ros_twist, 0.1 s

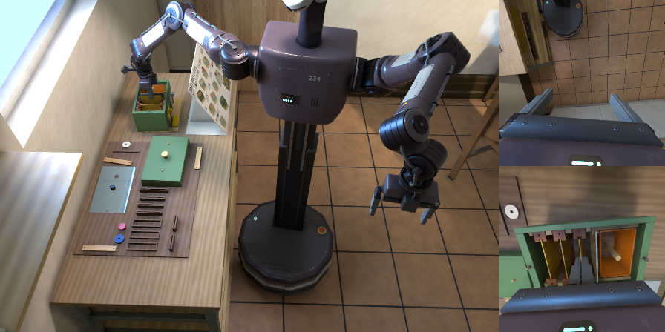R -172 -697 996, 0 1 -100, -97 -25 -1, 1. L 544 285 1405, 0 0 -100, 0 100 0, 110. Base. Camera 1158 49 2266, -62 -13 -77, -21 98 -1

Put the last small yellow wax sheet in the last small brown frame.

right_twist: {linear: {x: 0.003, y: -0.001, z: -0.056}, angular: {x: 0.00, y: 0.00, z: 0.00}}
right_gripper: {position: 0.000}
left_twist: {linear: {x: 0.000, y: 0.000, z: 0.000}, angular: {x: 0.00, y: 0.00, z: 0.00}}
left_gripper: {position: 0.110}
cmd_vel: {linear: {x: 0.000, y: 0.000}, angular: {z: 0.00}}
